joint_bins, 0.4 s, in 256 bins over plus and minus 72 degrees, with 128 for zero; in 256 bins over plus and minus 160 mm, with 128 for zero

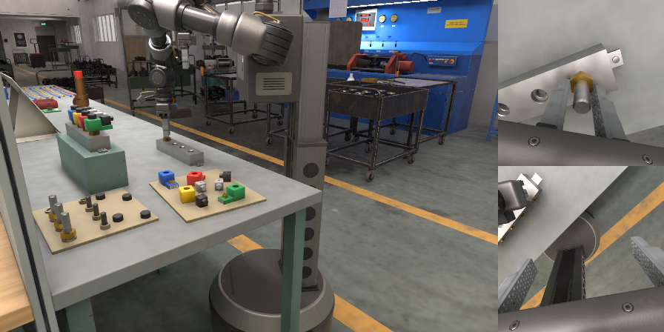R joints 127 34 -85 142 -79 38 -156, 334 -194 1163, 0 0 -100, 0 -100 0, 110. L joints 109 -14 -124 102 -49 11 -159, 416 -46 920, 0 0 -100, -4 -100 0, 27. Torso joints 760. Base. Camera 269 1306 1253, -12 -94 -33, -99 13 0

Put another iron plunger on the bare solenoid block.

128 128 128 128 128 128 128 255 131 129 130 130 127 130 129 62 128 128 128 128
